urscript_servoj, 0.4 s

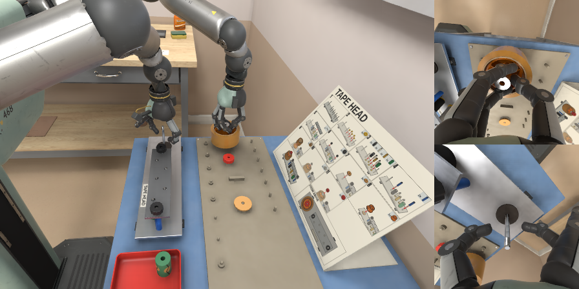R joints 112 -15 -112 90 -62 21 61, 419 147 54, 1 0 -100, -71 71 -1, 47, tips 0 -33 129, 23 103 129, 0 32 130, -23 102 130. L joints 112 17 -128 73 -67 32 -35, 631 171 80, -5 -1 -100, 100 0 -5, 20, tips 0 14 144, 23 8 142, 0 -24 148, -23 6 143. Torso joints 712. Base. Camera 476 -539 583, 14 77 -63, 99 -12 7
servoj([1.9612, -0.2540, -1.9557, 1.5786, -1.0859, 0.3619, 1.0667]) # right
rq_move(160) # right
set_thumb([0.000, -0.033, 0.129]) # right
set_index([0.023, 0.103, 0.129]) # right
set_middle([0.000, 0.032, 0.130]) # right
set_ring([-0.023, 0.102, 0.130]) # right
servoj([1.9570, 0.2882, -2.2378, 1.2711, -1.1664, 0.5513, -0.6114]) # left
rq_move(214) # left
set_thumb([0.000, 0.014, 0.144]) # left
set_index([0.023, 0.008, 0.142]) # left
set_middle([0.000, -0.024, 0.148]) # left
set_ring([-0.023, 0.006, 0.143]) # left
set_torso([0.712])
set_base([0.000, 0.000, 0.0000])

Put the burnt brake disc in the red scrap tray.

servoj([1.9079, -0.2627, -1.9851, 1.5527, -1.0599, 0.3285, 1.0607]) # right
rq_move(159) # right
set_index([0.023, 0.104, 0.128]) # right
set_middle([0.000, 0.032, 0.131]) # right
set_ring([-0.023, 0.103, 0.129]) # right
servoj([1.9581, 0.2881, -2.2380, 1.2703, -1.1674, 0.5529, -0.6122]) # left
rq_move(244) # left
set_thumb([0.000, 0.003, 0.140]) # left
set_middle([0.000, -0.002, 0.140]) # left
set_base([0.000, 0.000, -0.0003])
